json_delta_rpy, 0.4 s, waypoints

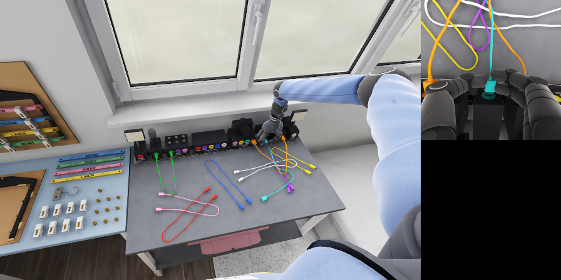R 787 -533 50, -9 6 -99, 6 100 5, 8, tips 0 -19 158, 15 8 160, -15 17 160. Base. Head -16 49. Camera 133 37 961, 63 -21 -75, -28 -96 3

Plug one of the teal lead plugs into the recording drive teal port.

{"arm": {"position": {"x": 7.1, "y": -1.1, "z": -0.2}, "rotation": {"roll": -0.1, "pitch": -0.1, "yaw": 0.0}, "grip": 0.00, "thumb": {"thumb_x": 0.0, "thumb_y": 20.8, "thumb_z": -13.3}, "index": {"index_x": 0.0, "index_y": -16.1, "index_z": -10.2}, "middle": {"middle_x": 0.0, "middle_y": -17.5, "middle_z": -9.3}}}
